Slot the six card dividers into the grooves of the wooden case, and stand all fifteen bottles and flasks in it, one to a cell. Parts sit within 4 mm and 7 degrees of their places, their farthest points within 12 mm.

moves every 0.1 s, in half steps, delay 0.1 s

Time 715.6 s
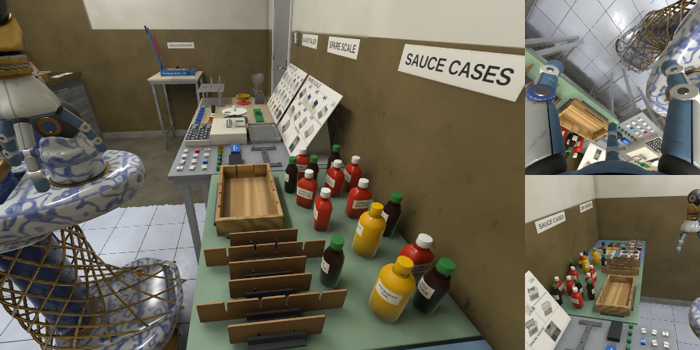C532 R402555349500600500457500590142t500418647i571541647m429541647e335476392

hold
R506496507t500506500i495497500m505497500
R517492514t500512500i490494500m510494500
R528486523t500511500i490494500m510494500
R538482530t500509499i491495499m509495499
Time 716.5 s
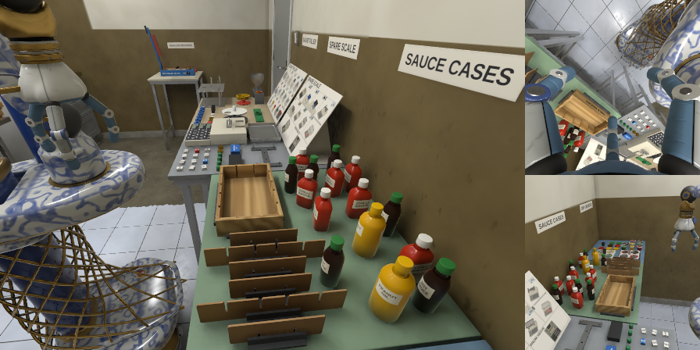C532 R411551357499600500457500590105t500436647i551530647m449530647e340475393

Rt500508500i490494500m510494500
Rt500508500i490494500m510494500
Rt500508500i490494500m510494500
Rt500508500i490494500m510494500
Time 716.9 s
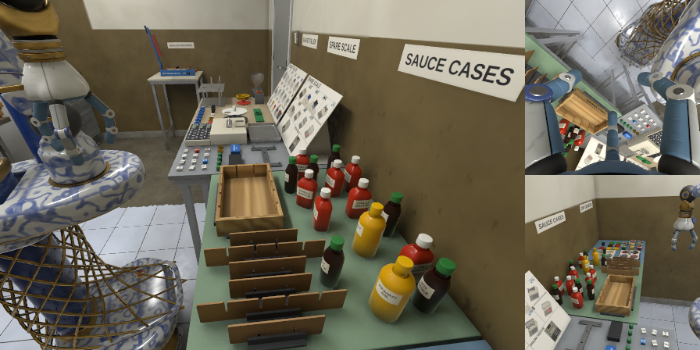C532 R412551357500600500457500590081t500446647i539523647m461523647e340475393

Rt500509500i489494500m511494500
Rt500510500i489494500m511494500
Rt500512500i489494500m511494500
Rt500512500i495497500m505497500 B501495500
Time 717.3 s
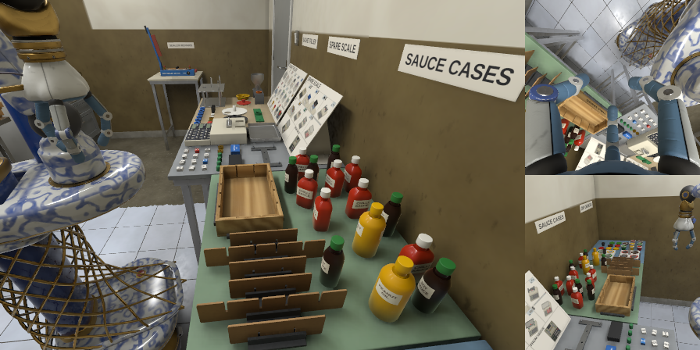C532 R412551357500600500457500590054t500458647i527516647m473516647e340475393

Rt500512500i495497500m505497500 B502485500
Rt500513500 B503474500
Rt500504499i493496498m507496498 B505464500
Rt500512495i481489491m519489491 B506457500
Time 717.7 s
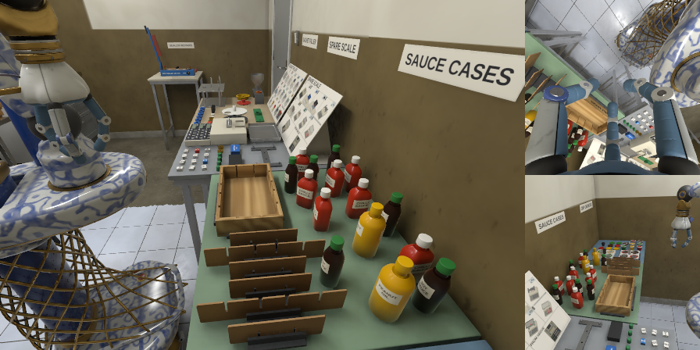C532 R417551349500600500457500590036t500472647i522513647m478513647e345475385

Rt500503500i500499500m500499500 B507451500
Rt500508498i494496497m506496497 B507447500
Rt500498502i510506504m490506504 B508445500
B507446500
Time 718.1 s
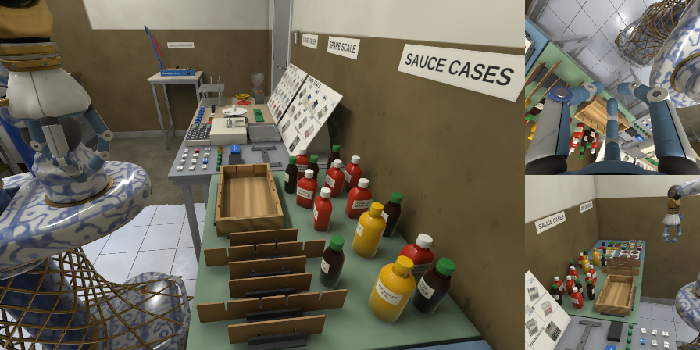C532 R429551330500600500457500590021t500478645i515508644m485508644e357475366

Rt500497502i507504503m493504503 B507450500
B506455500
B505463500
B504472500
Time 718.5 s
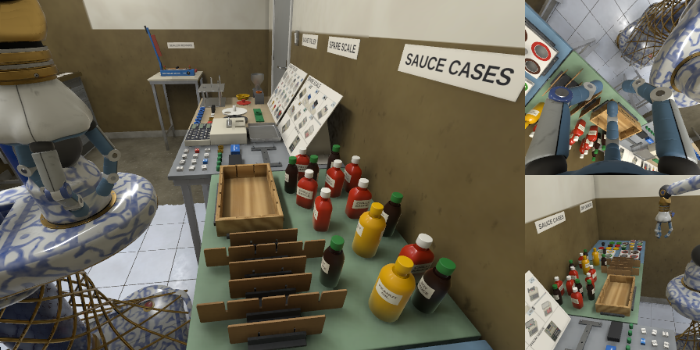C532 R440551313500600500457499590034t500475647i522512647m478512647e368475350

B503482500
hold
B507497500
B517496500
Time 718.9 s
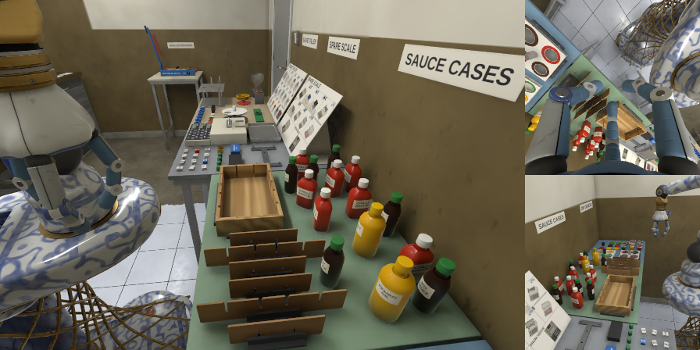C532 R443550310500600500457500590034t500475647i522512647m478512647e372475346

B529492500
B537490500
B539489500
B536490500
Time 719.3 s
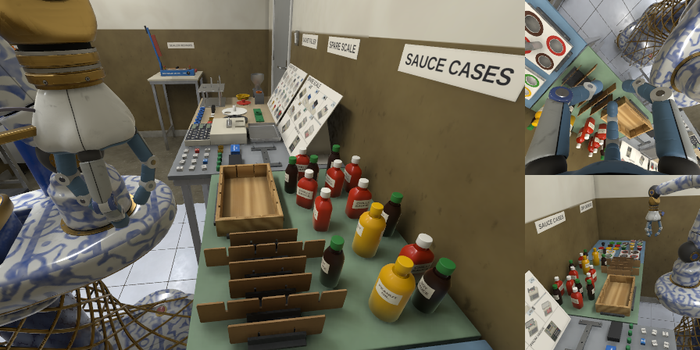C532 R457551313500600500457500590034t500475647i522512647m478512647e386475349

B528492500
B517496500
hold
hold
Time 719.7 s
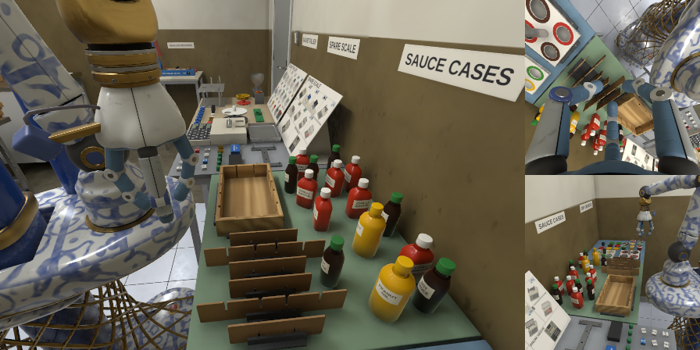C532 R466551314499600500457500590034t500475647i522512647m478512647e394475350

hold
hold
hold
hold
